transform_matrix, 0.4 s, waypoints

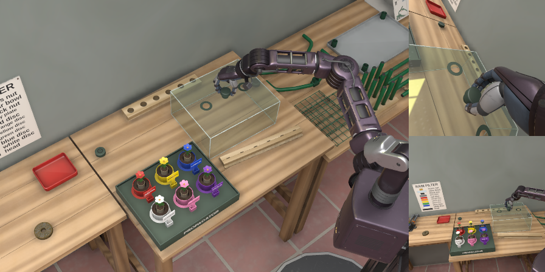R 579 -363 152, 0 0 -100, 100 -8 0, 32, tips 13 16 105, 20 60 106, 6 60 106, -8 33 56, -18 33 50. Base. Camera 302 826 1511, 17 -58 -80, -95 -32 3
matrix: 0.075 0.997 0.001 0.579 0.997 -0.075 0.000 -0.363 0.000 0.001 -1.000 0.152; gripper: 0.032; thumb: 0.013 0.016 0.105; index: 0.020 0.060 0.106; middle: 0.006 0.060 0.106; ring: -0.008 0.033 0.056; little: -0.018 0.033 0.050
base: 0.000 0.000 0.000

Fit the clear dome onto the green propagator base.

matrix: 0.075 0.997 0.000 0.579 0.997 -0.075 0.000 -0.363 0.000 0.000 -1.000 0.161; gripper: 0.014; thumb: 0.014 0.034 0.101; index: 0.019 0.053 0.104; middle: 0.005 0.054 0.104; ring: -0.008 0.033 0.052; little: -0.017 0.033 0.048
